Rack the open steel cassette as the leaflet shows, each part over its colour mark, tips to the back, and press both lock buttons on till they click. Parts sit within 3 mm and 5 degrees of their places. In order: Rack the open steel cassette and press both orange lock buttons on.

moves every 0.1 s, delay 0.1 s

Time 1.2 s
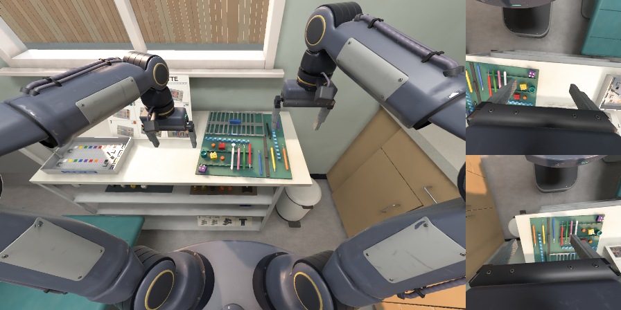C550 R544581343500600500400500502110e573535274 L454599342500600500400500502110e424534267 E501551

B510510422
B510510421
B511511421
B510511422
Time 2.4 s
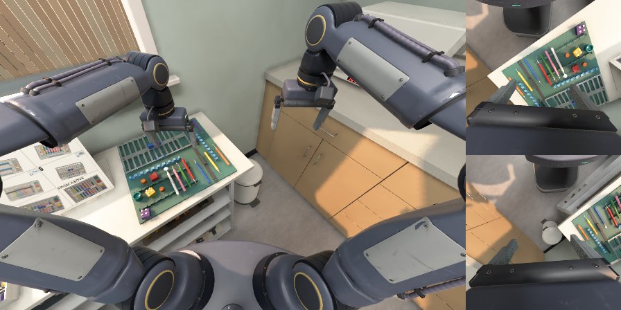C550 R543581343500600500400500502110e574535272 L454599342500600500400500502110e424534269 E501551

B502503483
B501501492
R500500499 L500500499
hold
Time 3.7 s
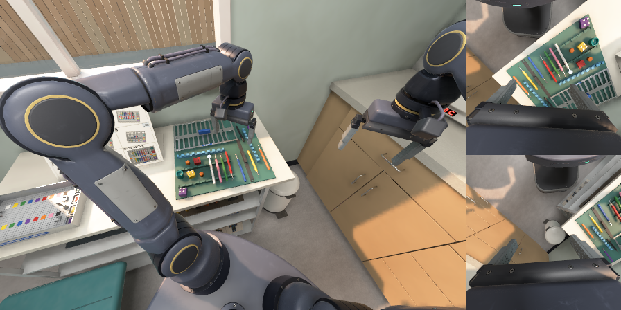C551 R588581311500600500412500547110e583535234 L508599351500600500412500547110e449534300 E528551

E594501
E558501
hold
hold
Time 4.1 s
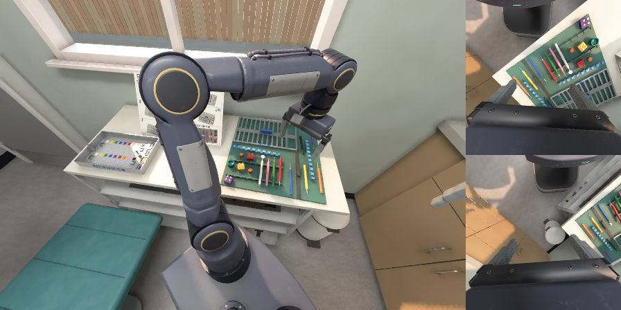C551 R611581271500600500436500577110e577535202 L552599339500600500436500577110e478534314 E550552

hold
hold
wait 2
L504504503500497500460
L511511507500494500460
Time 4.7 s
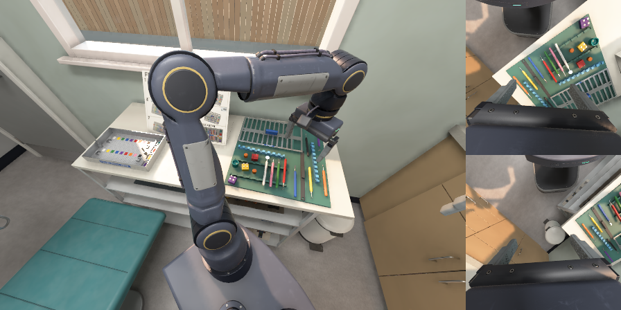C551 R612581269500600500438500579110e576535200 L554599338500600500438500579110e480534314 E552552

L521520514500488500460
L530529520500483500500
L535534523500481500460
L537535524501480499460
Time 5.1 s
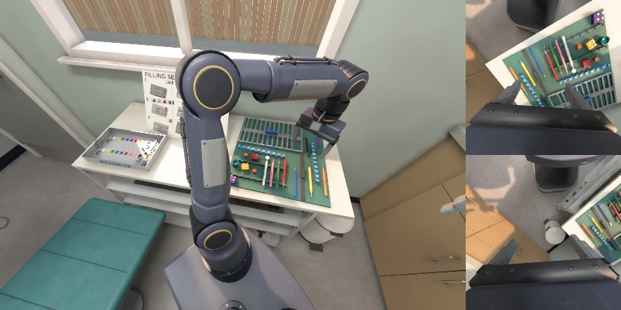C551 R612581269500600500438500579110e576535200 L563608344500600500426500567085e491536318 E552552

L537536525501479499460
L536536525501479499466
L535538524500480500500
L531537520500483500500
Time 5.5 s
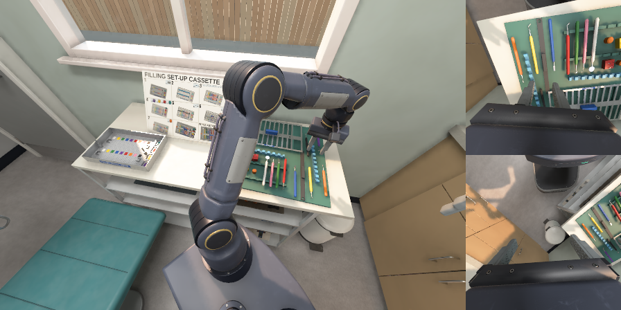C551 R611581269500600500438500579110e576535200 L580624355500600500409500540029e511543325 E552552

L523535515501487499500
L515529510501491499500
L507520505501495499500
L502512502
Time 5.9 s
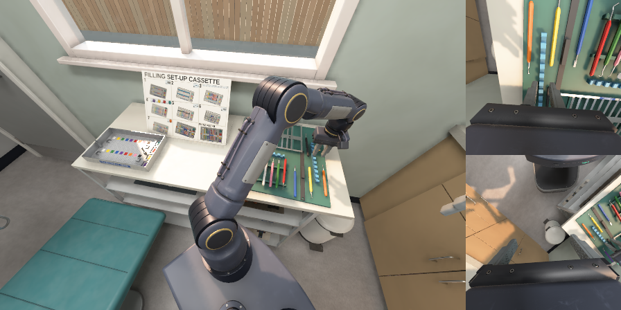C551 R611581269500600500438500579110e576535200 L590640362499600500402499521024e525553329 E552552

L500505500500500499500
hold
hold
hold
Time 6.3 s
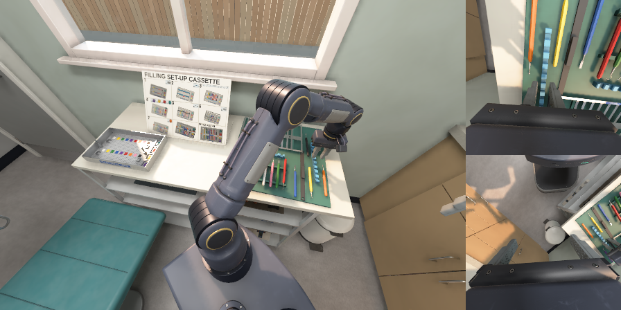C551 R611581269500600500438500579110e576535200 L591643362500600500402500520024e526554330 E552552

hold
hold
L499498499
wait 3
L499506500
